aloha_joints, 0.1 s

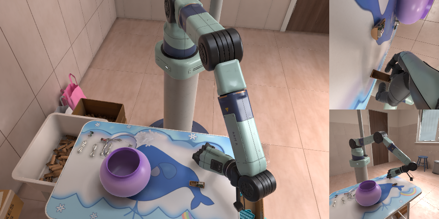R joints -67 82 7 48 -24 114 98, 220 426 31, -58 -62 -52, 73 -68 0, 15, tips 17 26 106, 17 68 107, 7 44 71, -10 40 63, -22 39 57. Camera 649 739 802, -40 -54 -74, -81 59 1
[-1.162, 1.431, 0.128, 0.838, -0.421, 1.997, 1.709, 0.16, 0.017, 0.026, 0.106, 0.017, 0.068, 0.107, 0.007, 0.044, 0.071, -0.010, 0.040, 0.063, -0.022, 0.039, 0.057]

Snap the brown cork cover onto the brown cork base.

[-1.162, 1.429, 0.128, 0.837, -0.421, 1.995, 1.710, 0.16, 0.017, 0.026, 0.106, 0.017, 0.069, 0.107, 0.007, 0.044, 0.074, -0.010, 0.040, 0.065, -0.021, 0.039, 0.058]
